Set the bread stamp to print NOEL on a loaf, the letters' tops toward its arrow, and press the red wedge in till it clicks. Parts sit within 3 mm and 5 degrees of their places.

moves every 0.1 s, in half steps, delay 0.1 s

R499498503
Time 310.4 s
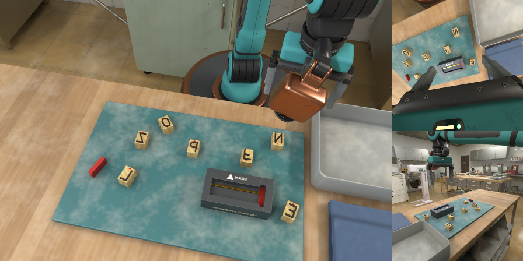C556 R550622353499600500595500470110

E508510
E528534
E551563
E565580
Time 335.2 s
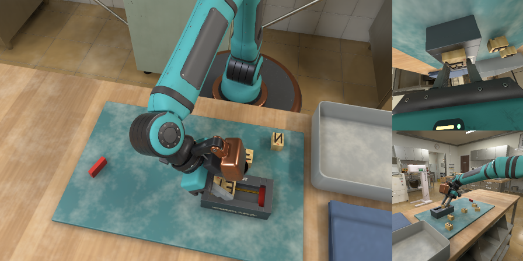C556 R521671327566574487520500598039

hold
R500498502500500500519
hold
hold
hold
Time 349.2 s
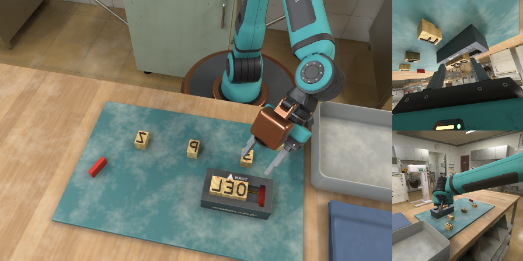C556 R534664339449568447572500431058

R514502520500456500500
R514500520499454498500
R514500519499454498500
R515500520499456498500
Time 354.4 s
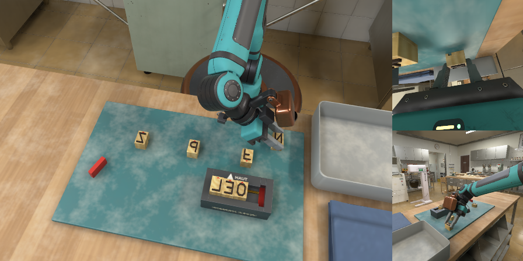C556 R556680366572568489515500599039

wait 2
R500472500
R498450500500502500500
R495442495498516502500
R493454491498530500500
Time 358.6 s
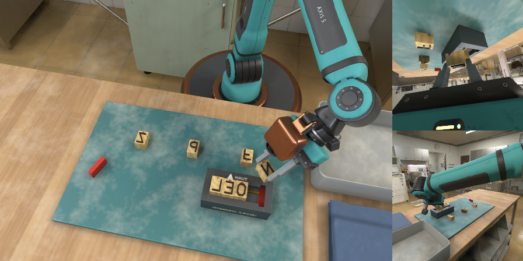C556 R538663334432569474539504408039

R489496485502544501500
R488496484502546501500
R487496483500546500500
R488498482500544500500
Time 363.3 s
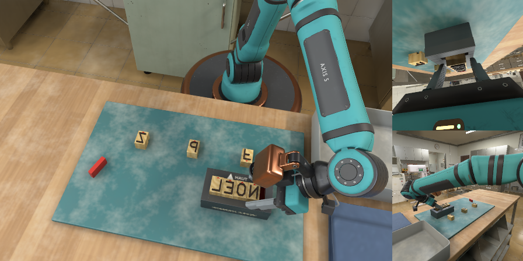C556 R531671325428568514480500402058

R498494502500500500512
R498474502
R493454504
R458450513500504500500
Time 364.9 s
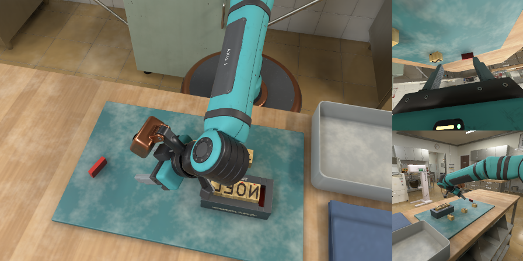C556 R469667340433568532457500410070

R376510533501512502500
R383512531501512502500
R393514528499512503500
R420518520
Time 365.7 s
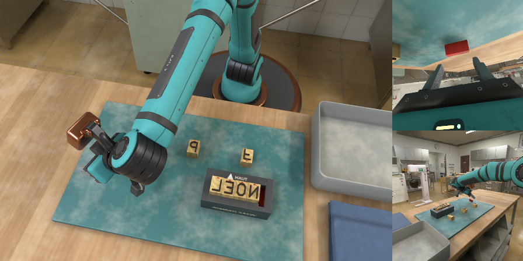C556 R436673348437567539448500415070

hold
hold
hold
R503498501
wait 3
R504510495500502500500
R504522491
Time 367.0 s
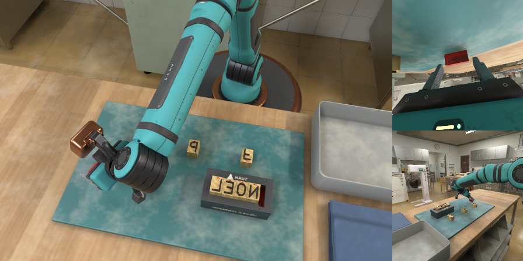C556 R437679347437567539447500415070

hold
R503496501500500500460
R501496502500500500460
R501498502500500500460
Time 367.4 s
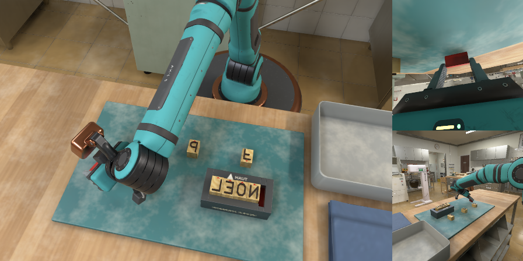C556 R437679347437567539447500415051

R501498502500500500490
R501498502500500500490
R501498502500500500490
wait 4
R501474502
R507450500
R532428494501496502500
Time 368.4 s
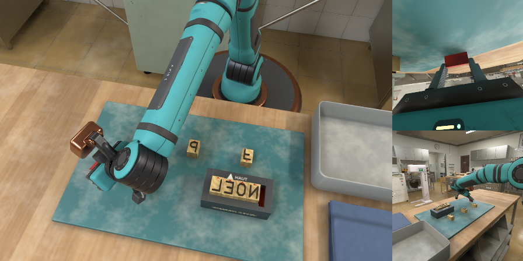C556 R437677347437567540447500415051

R565426488502492503500
R595440479502490503500
R611456476504490502500
R617474475504488502500
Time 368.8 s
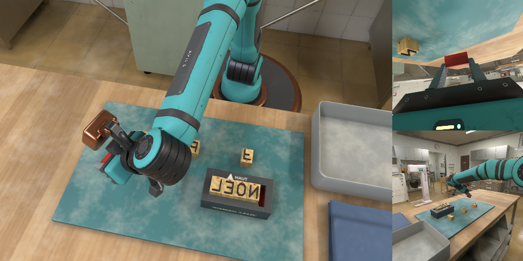C556 R449665344434565537451500413051

R618478474505488504500
R620478476505488504500
R619480475504490503500
R619482475504490503500
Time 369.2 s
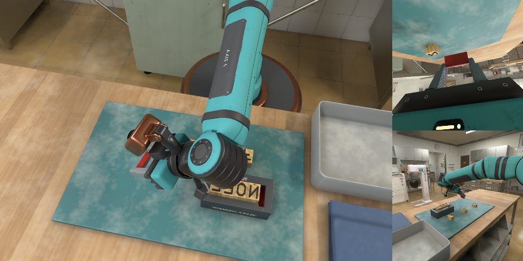C556 R471661339429562534458502409051

R618480475503488503500
R620480475503488503500
R619480473503488503500
R619480474503490503500
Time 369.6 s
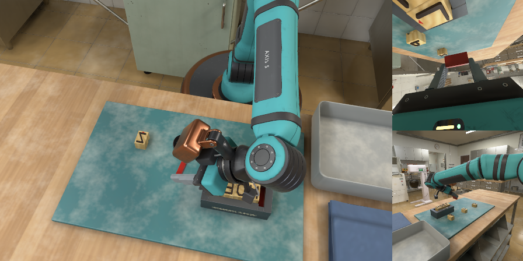C556 R494658334425560529465503406051

R618480474503488503500
R618480475503488503500
R616480475503488503500
R616486476504490505500
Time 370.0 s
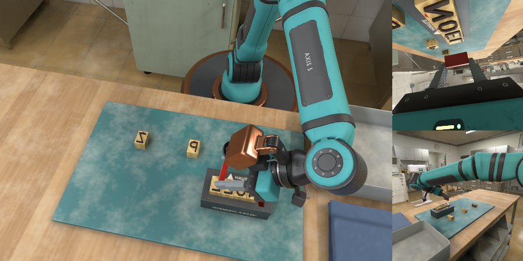C556 R516654328422557525473504404051

R611494475504490505500
R592522480501492504500
R565550486500494502500
R534562494
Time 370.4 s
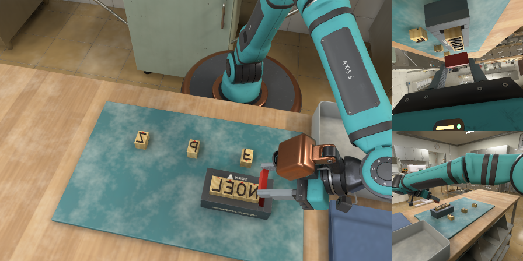C556 R536656324419554521478505402051

R512552499
R500528502
hold
R498500502
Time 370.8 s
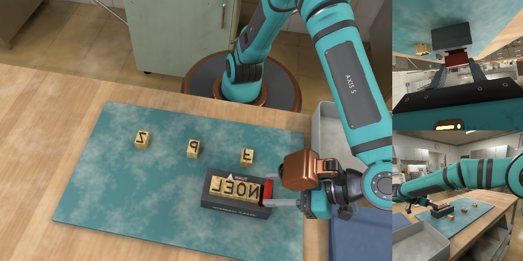C556 R539665323418554520479505402051

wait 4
R497496503
hold
hold
hold
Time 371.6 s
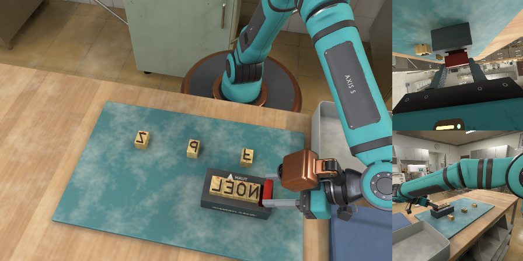C556 R538665323418554520479505402051

R497498503
R495502505
R493504506500498500500
R493506506
R495508503
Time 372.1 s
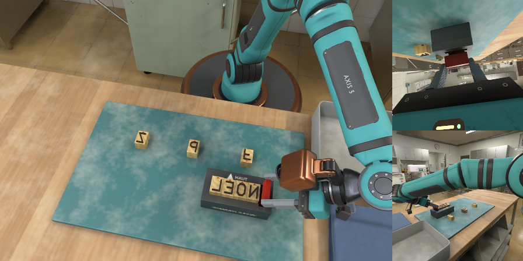C556 R538665324418554520479505402051

R496508503
R500506500
R502500498
R502500498497500495500
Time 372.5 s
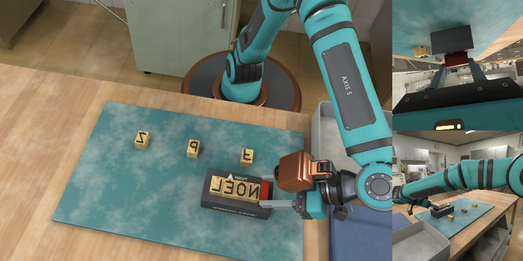C556 R537667324418554520480505402051

R498502500494500489500
R495506503490500484500
R495510505488500480500
R495510505490500482500
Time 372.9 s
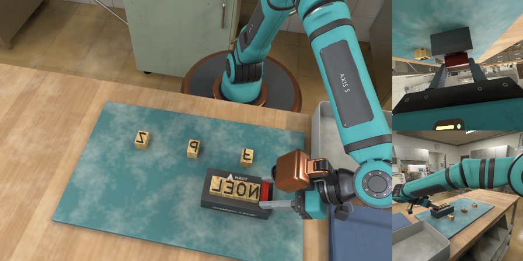C556 R537668323421559518480503402051

R497510505493500487500
R497508505
R498508502
R498506502
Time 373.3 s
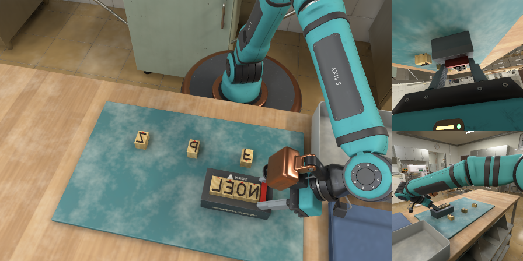C556 R537670324427567515480501402051

R498508502
R498512502
R498514502
R498496502500500500500
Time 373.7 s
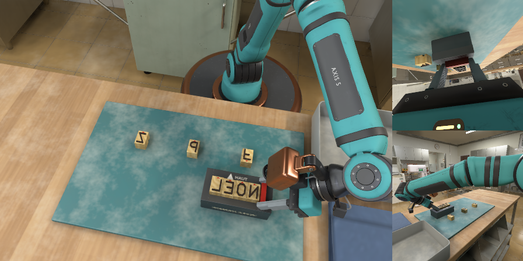C556 R537671324427566515480500402051

R498496502
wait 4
R498494502500500498500
hold
R498492502
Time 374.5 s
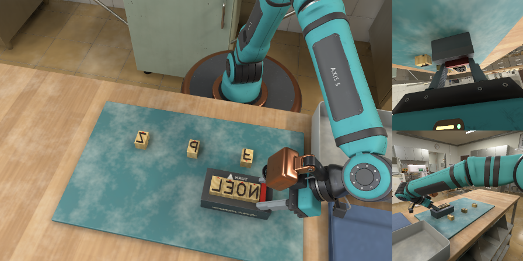C556 R537671324427567515480500402051

hold
hold
R498498502
hold
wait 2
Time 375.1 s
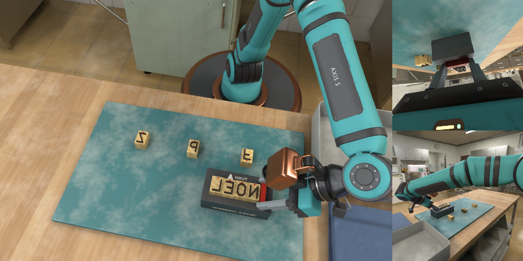C556 R537671324427567515480500402051

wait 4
R498498502500500500519
hold
hold
hold
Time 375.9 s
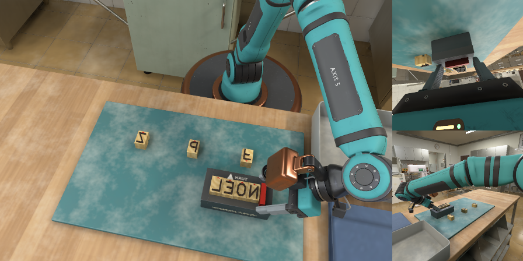C556 R536671324427567515480500402070

R498492502
R498468502
R504442501
R528418496
R554412493
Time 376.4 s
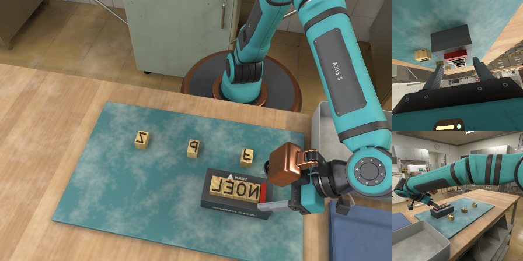C556 R537664324427567515480500402070

R571416488
R571428488
R557446491
R542462494
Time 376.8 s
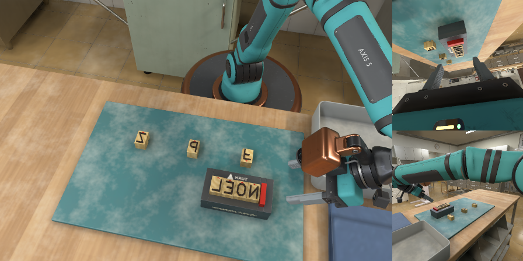C556 R550650321427567515480500402070

R522480498
hold
hold
hold
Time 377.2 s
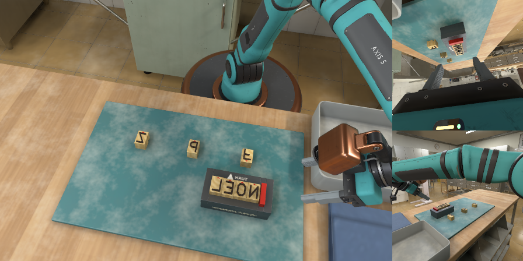C556 R554647320427567515480500402070

hold
hold
hold
hold
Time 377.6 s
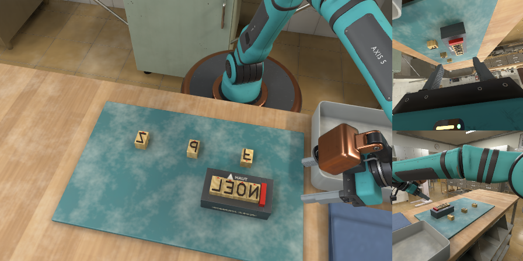C556 R554647320427567515480500402070

hold
hold
hold
hold
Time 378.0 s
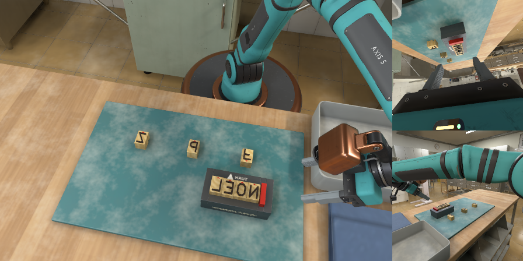C556 R554647320427567515480500402070

done
